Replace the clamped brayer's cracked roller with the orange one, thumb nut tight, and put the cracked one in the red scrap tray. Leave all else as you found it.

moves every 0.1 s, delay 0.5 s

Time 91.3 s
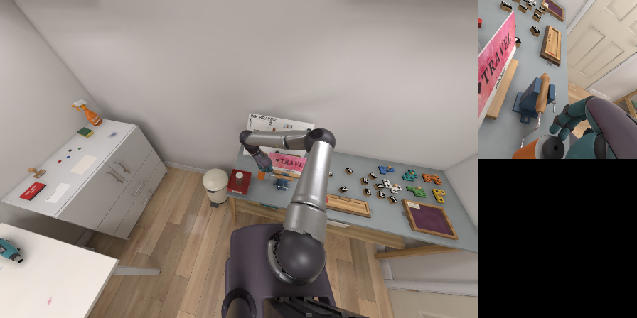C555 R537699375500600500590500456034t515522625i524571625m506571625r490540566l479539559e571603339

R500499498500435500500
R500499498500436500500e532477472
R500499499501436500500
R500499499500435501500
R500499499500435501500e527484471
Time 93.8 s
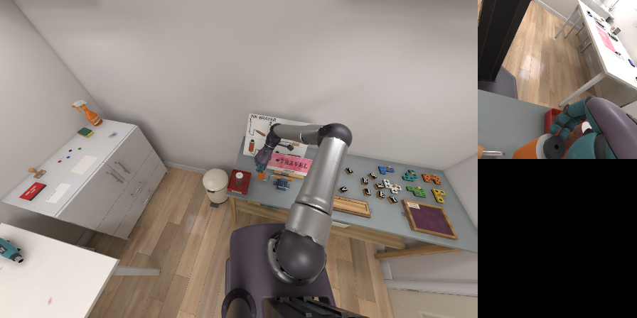C555 R537699375500600501439500421034t515523625i524571625m506571625r490540566l479539559e577593335

Rt500506500i500496500m500496500
hold
Ri500496500m500496500
Rt500501500i500496500m500496500
Rt500501499i500501500m500501500
Rt501509498i500497499m500498499r500500499
Rt502517495i499494498m500495497r500500497l500500498
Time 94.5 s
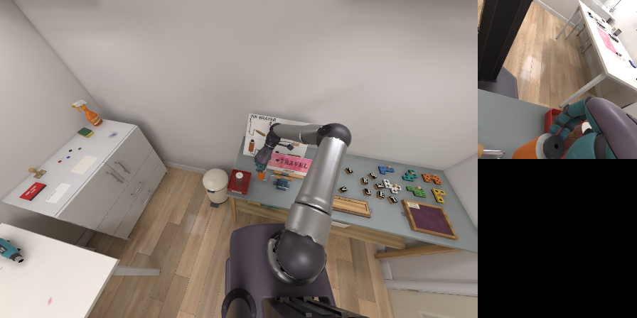C555 R537699376500600500439500420032t515524625i524570625m506571625r490540566l479539559e577594335

Rt502521494i499491498m500491497l501500497
R500499498500504500500r500500497
R500499498500511500500i499491498r500500497l501501497
R500499498500521500500
R500499499500532500500r500500497l500500498
R500499499500543500500r500501497l500500498
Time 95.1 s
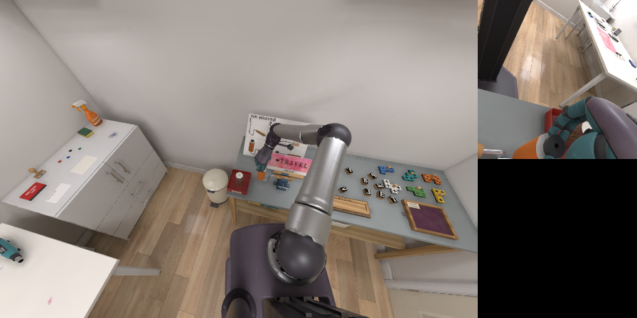C555 R537699376500600501439501420023t515529624i524566625m506567624r490540564l479539558e577594335

R500499499501554501500
R500499499501562501500
R499499499501565501500r500501498l500501498e524474471
R499499499500566501500
R499499500501566500500
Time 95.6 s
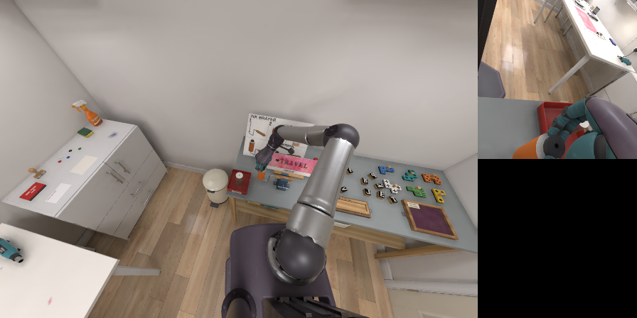C555 R537699376501600500420501440022t514529624i524565625m506566625r490540560l479539554e580592332

R500499500501567500500r499501499l500501499
R500499500501567500500
R500499500501566500500e499498499
R500499500501566500500
R500500500501566499500
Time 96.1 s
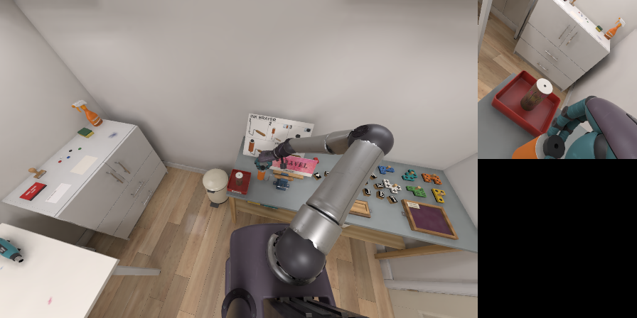C554 R536699376500600500404500529022t514529624i524565625m506566625r490542557l479540552e591582321

R500500500501566499500e480516526
R500499500500566499500
R501500500500566499500e470523532
R501500500500566499500
R501499500500566499500
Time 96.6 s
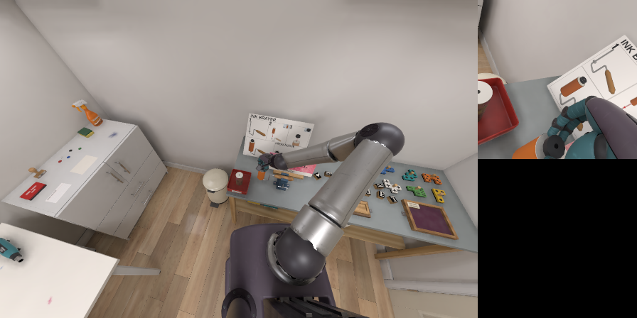C554 R537699376499600500474500597022t515529624i524565625m506566625r490542556l478541551e593578318

R501499500500566499500e471530525
R501500500500567499500
R501500500500567499500
R501500500500567500500
R501500500500566500500e491532509
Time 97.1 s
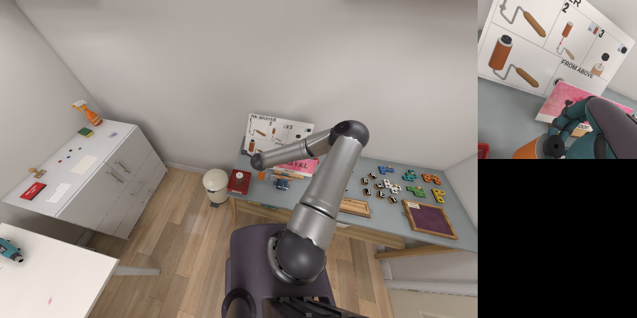C554 R537699376499600500568500574022t515528624i524565625m506566624r490542556l478541551e583586330

R501500500499566501500
R501500499499567501500t503520494r500501499l500501500
R501500499500567501500
R502500499500567500500
R501500499500567501500
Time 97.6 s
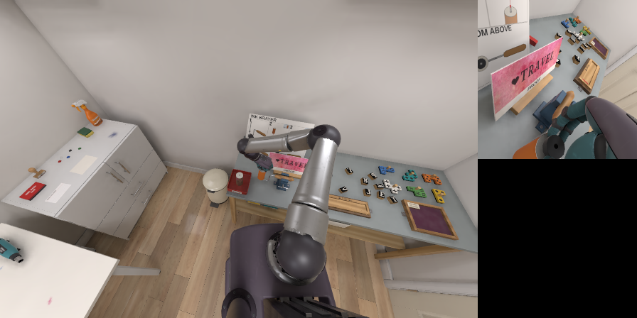C555 R537699375500600501598500482022t515528624i524565625m506565624r490542556l478541551e572598338

R501500499500567501500
R501500499500567501500
R501500499500567501500
R501500499500567501500e546508470
R501500499501567501500
